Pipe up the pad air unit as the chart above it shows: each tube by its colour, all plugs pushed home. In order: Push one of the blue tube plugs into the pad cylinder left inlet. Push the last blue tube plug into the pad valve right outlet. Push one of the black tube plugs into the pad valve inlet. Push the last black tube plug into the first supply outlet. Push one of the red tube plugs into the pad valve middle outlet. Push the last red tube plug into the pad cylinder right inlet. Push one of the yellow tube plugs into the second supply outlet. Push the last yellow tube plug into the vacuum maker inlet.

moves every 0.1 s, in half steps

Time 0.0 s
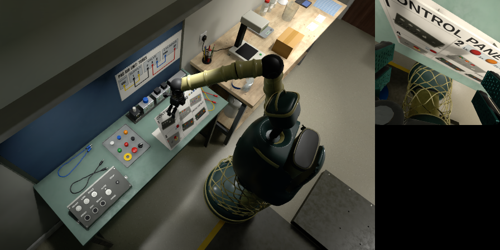C560 R507827461500600500549500587112e616719458

hold
B500500503
B500500509
B500500518
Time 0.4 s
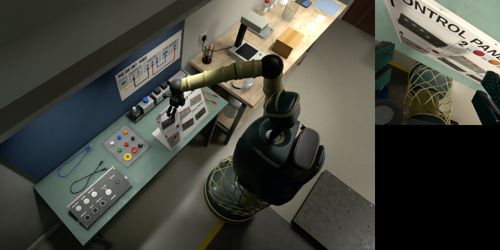C560 R506827459500600500548500588112e616719458

B500500528
R499500497 B500500538
B500500546
R499500497 B500500554
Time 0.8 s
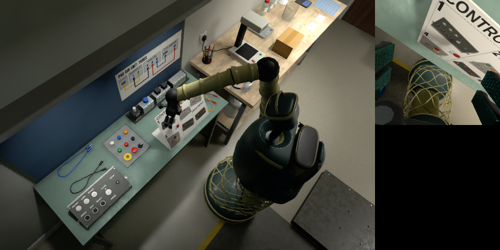C560 R501827440500600500537500593112e610719453

B500500561
R500500496 B500500567
B500500572
B500500576
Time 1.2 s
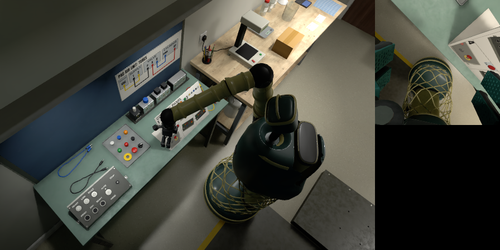C560 R497827407500600500517500599112e602719443

B500500579
B500500581
B500500583
B500500582
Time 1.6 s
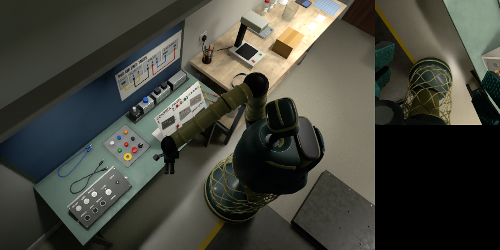C560 R501827369500600500493500600112e594719429

B500500581
B500500578
B500500574
B500500570
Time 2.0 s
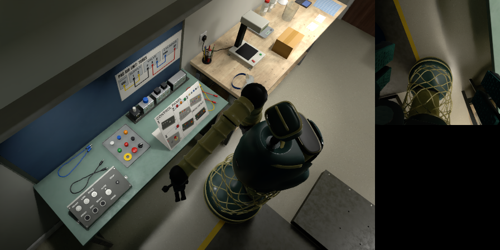C560 R513827334500600500470500595112e590719414

B500500565
B500500558
B500500550
R499500502 B500500542
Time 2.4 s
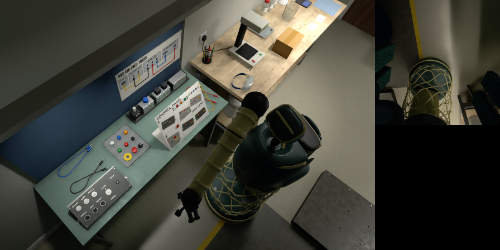C560 R525827313500600500456500590112e590719402

B500500533
R499500504 B500500524
B500500515
R499498504 B501500506
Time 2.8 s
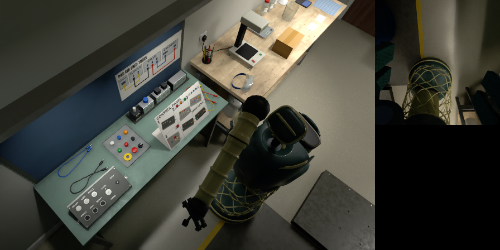C560 R532827304500600500449500586112e590719397

B506500501
B515500499
B526500499
B535500499
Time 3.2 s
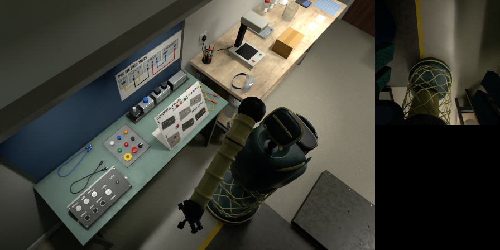C560 R526826300500600500449500586112e585719394

B544500499
B552500499
B559500500
B564500500
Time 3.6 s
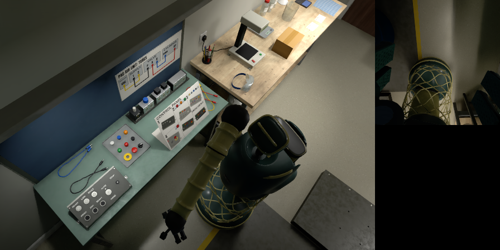C560 R509826290500600500449500586112e566719383

B567500499
B568500499
B569500499
B567500500
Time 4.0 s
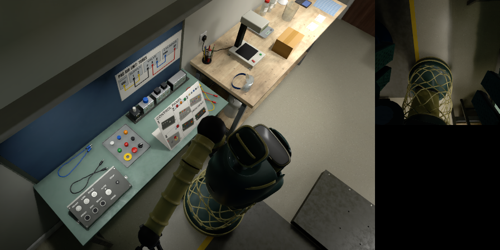C560 R480826274500600500449500586112e541719368

B563500500
B558500499
B551500499
B543500500
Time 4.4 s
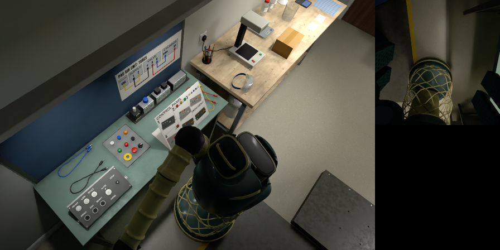C560 R459827262500600500450500586112e520719356

B534500500
B525500500
R504498501 B514500500
B505500498
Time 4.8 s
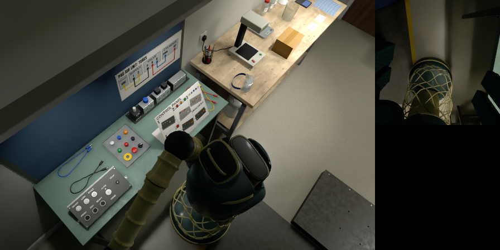C560 R451827257500600500450500586112e510719350

B500500493
B499500485
B499500476
R497500501 B499500468
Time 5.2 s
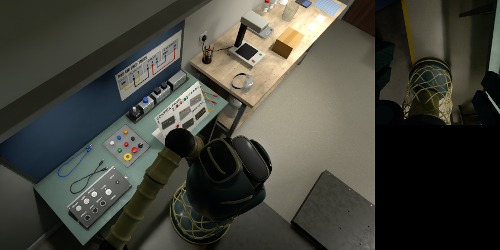C560 R447827264500600500454500589112e510719353

B500500460
R501498503 B500500452
B499500445
R499500502 B500500439
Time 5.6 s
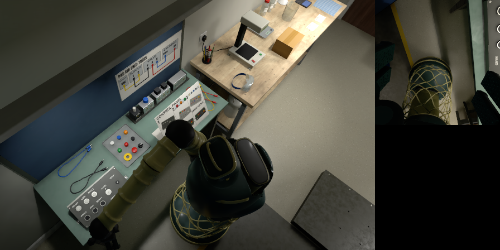C560 R434827285500600500468500595112e510719362

B500500433
R497500501 B500500428
B500500423
B500500421
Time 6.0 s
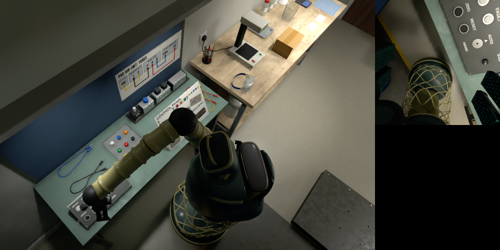C560 R421827318500600500490500599112e512719376

R502500501 B500500418
B500500417
B500500416
B500500417
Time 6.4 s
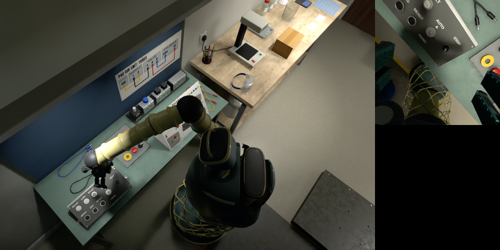C560 R417827357500600500514500599112e519719392

B500500418
B500500420
B500500423
B500500427
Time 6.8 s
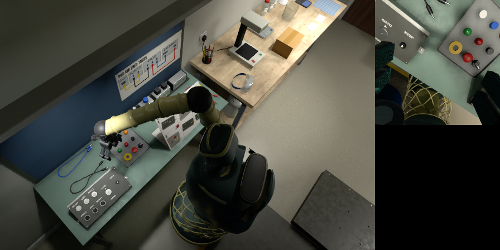C560 R421827395500600500537500593112e529719404

B500500433
B500500438
R499500497 B500500444
B500500450
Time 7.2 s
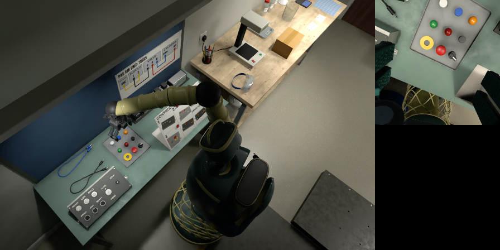C560 R430827422500600500553500585112e538719412

B500500458
B500500466
R499500497 B500500475
B500500483
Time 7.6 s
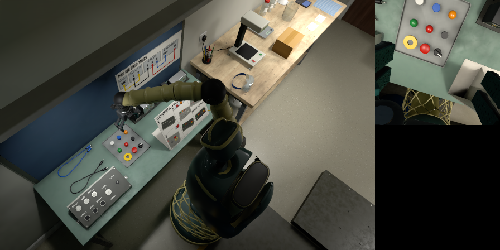C560 R437827435500600500561500579112e544719416

R498500495 B500500492
R499500497
hold
hold
hold
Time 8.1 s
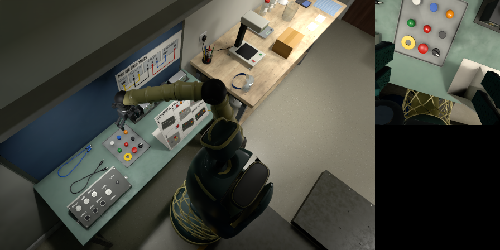C560 R437827436500600500562500579112e545719416

R489508496500506500460e491504514
R476518491500514500460e479512528
R454534487500524500460e457522541
R437546481500534500460e439534548
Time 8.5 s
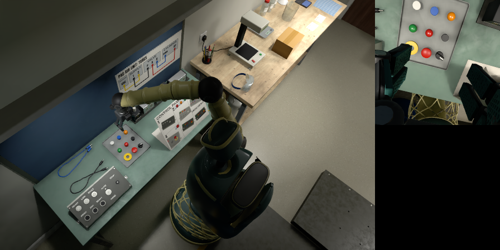C560 R434829434500600500567500574081e540721421

R424552476500540500472e427544547
R418558473500544500500e421552545
R416558473499544502500e421556534
R418560473499544502500e421560522
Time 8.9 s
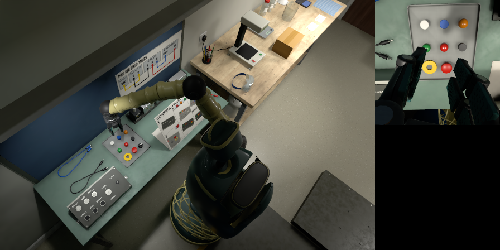C560 R417841429501600500586499551042e523732430

R418560473499544502500e422562509
R418558473501544503500e423566512
R417558471501544503500e423574522
R416558473499546502500e426582528
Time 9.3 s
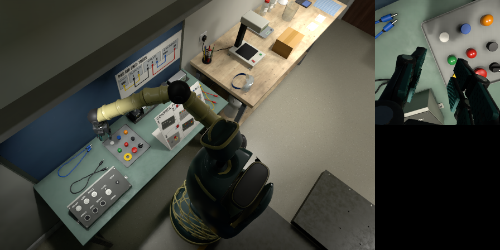C560 R397855423501600500599499516042e506747433

R416560473499546502500e426590526
R418560473499544502500e429596525
R420558474501542503500e432600521
R424552476501540503500e438600517
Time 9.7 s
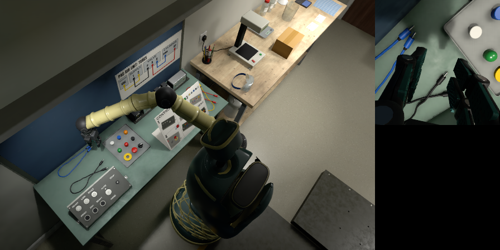C560 R380868417501600500598499483042e490768438

R437544481499534502500e449590515
R452536486499528502500e463570503
R467524490501518503500e476546495
R481510493501510503500e487526500
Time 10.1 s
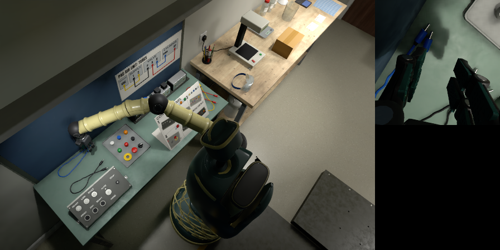C560 R369876414501600500593499463042e481784439

R493502495
hold
R501500498
hold
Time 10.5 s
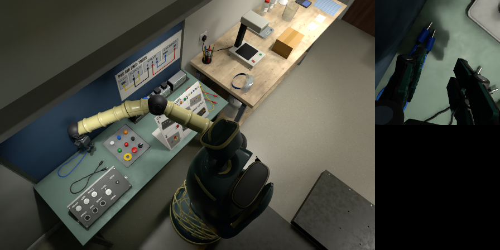C560 R368876414500600500592500461042e480785439

R498502499500500500482
R492506493500502500500
R484514485501506503500e488524493
R471528474503512503500e478546490
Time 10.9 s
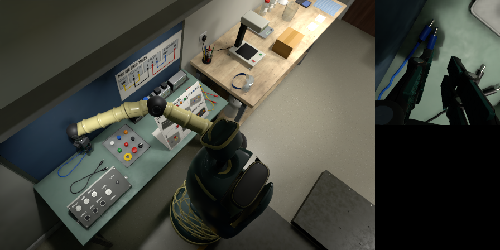C560 R366878412499600500591501459024e479788438

R463542469502518505500e472554477
R467556473502518505500e475556480
R477560481504514508500e482546491
R488552491504508508500e490530498
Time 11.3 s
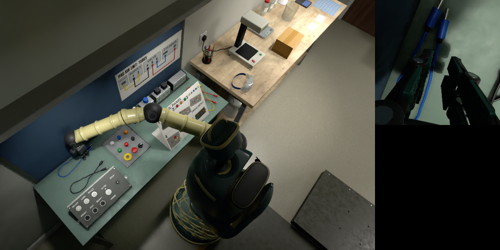C560 R359889406496600503586505448024e474800434

R494540498
R500526496502500505500
R499514497
hold
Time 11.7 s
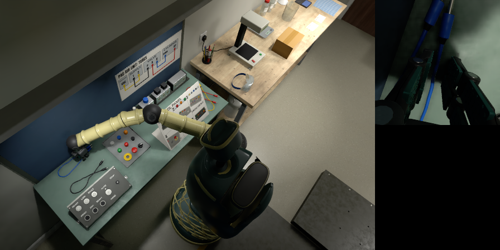C560 R358895406493600504585508448024e473802434

hold
hold
R502500501
hold
hold
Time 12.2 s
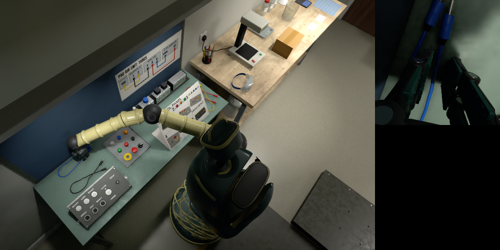C560 R359895406493600504585508448024e473801434

R500502500
R500504500
R500504500
R500504500
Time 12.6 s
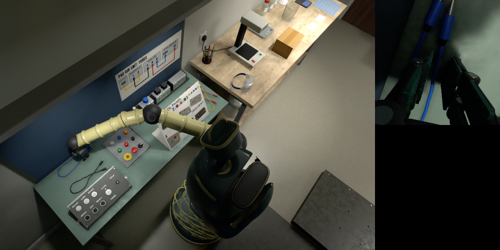C560 R359896406493600504585508448024e473802434

hold
R500502500
R500504500
hold
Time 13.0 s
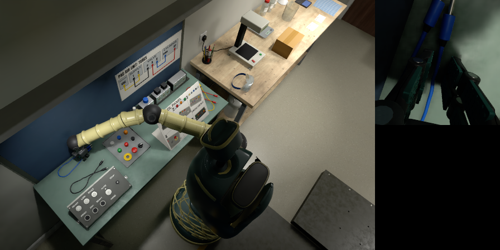C560 R359897406493600504585508448024e473802434

R500504500
R500500500
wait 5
R503500503
R506498507
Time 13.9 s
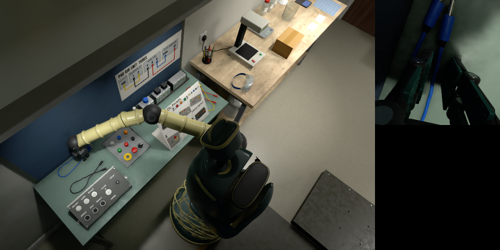C560 R359897406493600504585508448024e473802434

R508498514
R508498518
R511500521
R512500524
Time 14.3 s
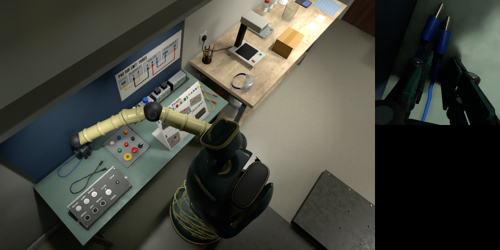C560 R361897411493600504585509448024e474800437

R511498523
R510498519
R507500515
R505500510
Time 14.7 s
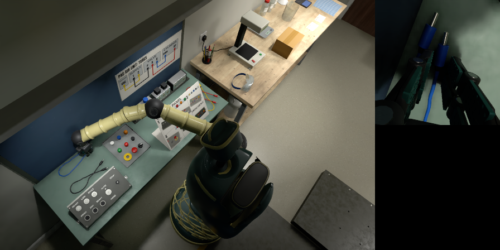C560 R363897414493600504585508448024e476798441

hold
R502498501
hold
hold
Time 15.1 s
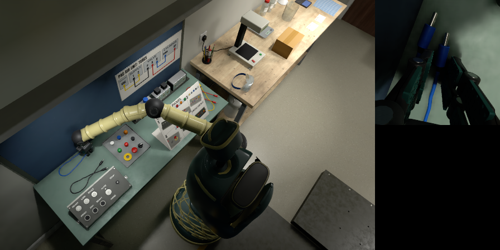C560 R363897415493600504585508448024e476797441

hold
R500500500500500500476
hold
hold
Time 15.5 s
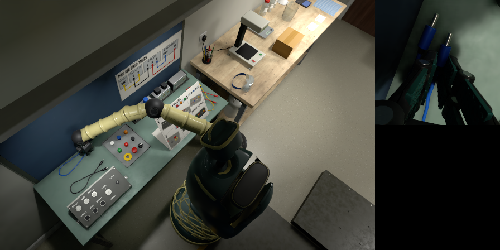C560 R363897415493600504585508448013e476797441

hold
hold
R501494498
R501482498
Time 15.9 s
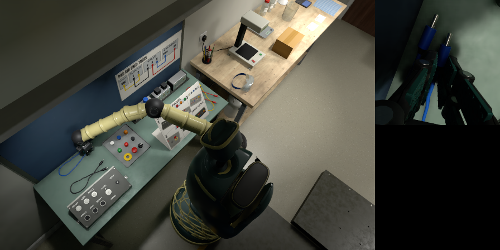C560 R363896415493600504585508448013e476797441

R502456501499500497500e507486505
R502430501e511476506
R506400502498500495500e518460503
R511376504496500494500e523448502
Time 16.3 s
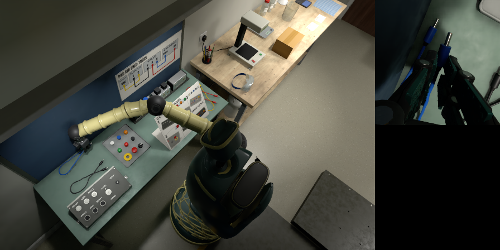C560 R364879415495600503585506448013e479791442

R517364506496500494500e526442504
R522360510498500495500e530440505
R527358512498498495500e534438506
R534354513498494495500e538438508
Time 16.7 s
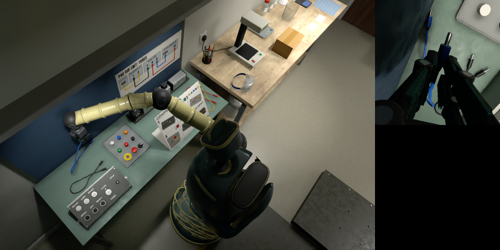C560 R369849417498600501585502448013e485778443

R539356517500490496500e540438508
R544358519499488497500e543438512
R550358521499482497500e548438516
R554358527499478497500e551440517
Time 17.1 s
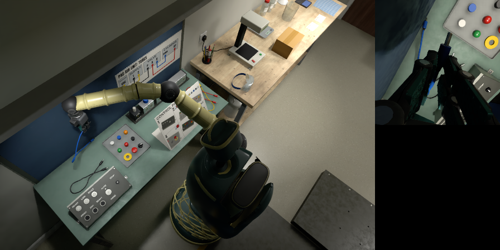C560 R378818421499600500591501458013e495764446

R561358531501474498500e554440520
R565360537501470498500e557444524
R570358546501466498500e561448525
R574356553503462499500e561452525
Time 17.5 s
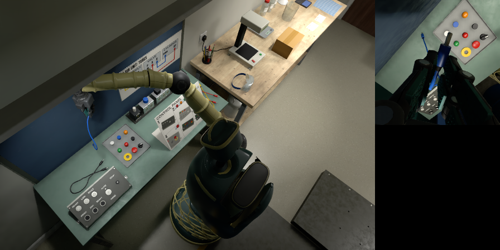C560 R392788430499600501598501480013e508751451

R578364559503460497500e562458528
R581380563505460498500e563460530
R583412570505462498500e571464544
R586442577507462498500e580470560
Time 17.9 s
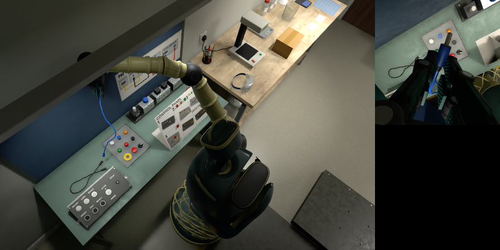C560 R410765444499600504600501509013e522742459

R591468588506460500500e589478576
R595482593504460500500e598488586
R594492597504460500500e596498585
R591494598506460500500e594506585
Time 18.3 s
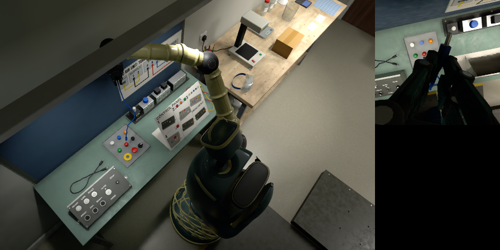C560 R430762464496600507592501538013e543739476

R586498601506462500500e591514581
R583498604504462501500e589520576
R580500605504462501500e586526573
R577498608506462502500e581532569
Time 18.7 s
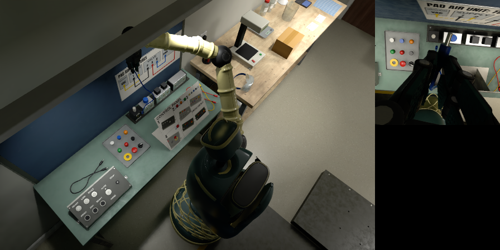C560 R445762483492599509580501560013e563743494

R574498611506460502500e580536566
R572498615505460504500e576540560
R568500615503462503500e571544556
R565500612503462503500
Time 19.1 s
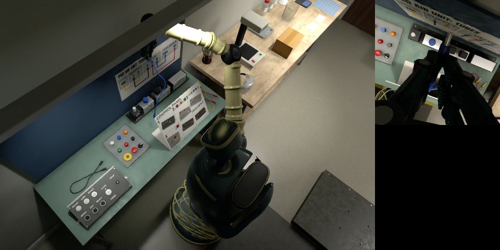C560 R463762511486599508556501583013e579752507

R555500604505464504500e563520526
R550502594505468504500
R549506580503472503500
R545518574501474503500
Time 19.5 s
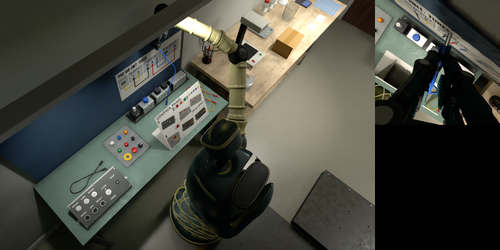C560 R474764531481598506535501594013e592757513

R544540566502480501500
R543564550502484501500e551552536
R544594536500488500500e559564541
R545622528499492497500e566570540
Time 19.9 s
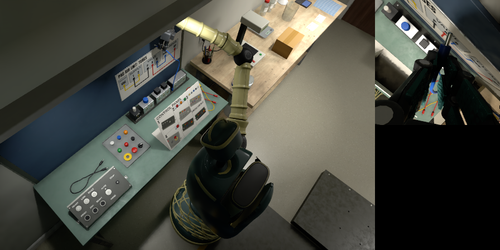C560 R484780541480598505524500597013e603768521

R548638516500496496500e570570535
R549642506498500495500e568572530
R553638496496502492500e564568524
R557638496497506490500e561566519
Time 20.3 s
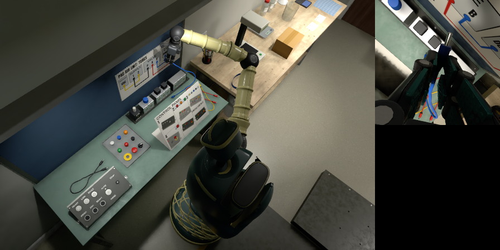C560 R493808543483599504524500597013e617783528

R562636495497514490500e561564514
R564638494495522490500e560564512
R564640494495526490500e552562509
R559642497495528490500e547560507
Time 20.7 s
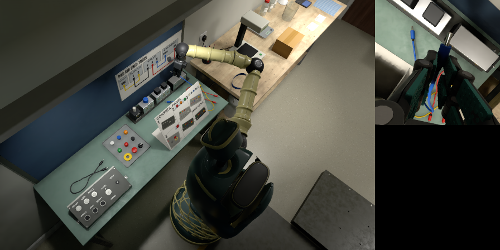C560 R507838542491600503537500593013e630797531

R551640496495528490500e538558506
R544636495495528492500e530554505
R536630496495528492500e524548505
R528620500496526494500e518542504
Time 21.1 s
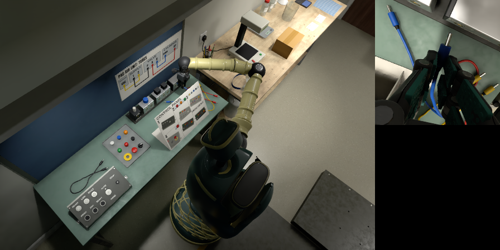C560 R517871541499600501558500581013e638809532

R518594503499522497500
R512568502500516500500
R506542502500508500500
R501526503
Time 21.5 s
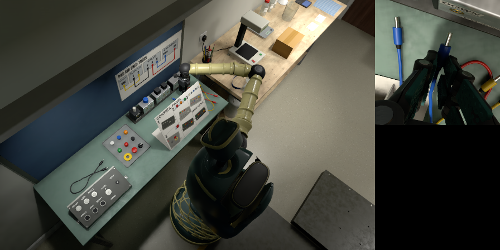C560 R520885542499600500566500575013e639814532

R497510501
hold
hold
hold
hold
